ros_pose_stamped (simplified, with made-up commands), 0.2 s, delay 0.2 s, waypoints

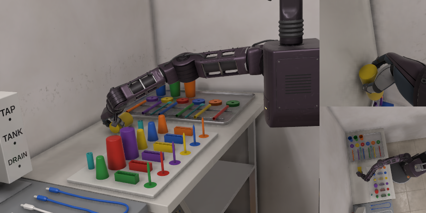R 663 -294 29, -22 -61 -76, 94 -34 0, 44, tips 13 10 104, 20 66 105, 6 66 105, -9 34 54, -18 33 48. Base. Camera 226 1197 555, 16 -94 -29, -99 -14 -9
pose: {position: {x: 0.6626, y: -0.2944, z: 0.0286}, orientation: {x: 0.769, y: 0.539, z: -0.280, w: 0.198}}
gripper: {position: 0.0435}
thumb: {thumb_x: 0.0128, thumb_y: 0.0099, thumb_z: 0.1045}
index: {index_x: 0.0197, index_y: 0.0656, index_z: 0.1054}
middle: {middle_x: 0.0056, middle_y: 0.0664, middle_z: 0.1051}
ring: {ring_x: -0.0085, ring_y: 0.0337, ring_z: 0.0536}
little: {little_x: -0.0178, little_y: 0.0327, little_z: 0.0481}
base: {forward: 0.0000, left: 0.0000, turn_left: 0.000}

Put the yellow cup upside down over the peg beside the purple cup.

pose: {position: {x: 0.6627, y: -0.2945, z: 0.0290}, orientation: {x: 0.773, y: 0.537, z: -0.278, w: 0.193}}
gripper: {position: 0.0285}
thumb: {thumb_x: 0.0137, thumb_y: 0.0238, thumb_z: 0.1026}
index: {index_x: 0.0189, index_y: 0.0567, index_z: 0.1036}
middle: {middle_x: 0.0055, middle_y: 0.0575, middle_z: 0.1033}
ring: {ring_x: -0.0085, ring_y: 0.0337, ring_z: 0.0512}
little: {little_x: -0.0171, little_y: 0.0337, little_z: 0.0463}
base: {forward: -0.0002, left: -0.0004, turn_left: 0.000}
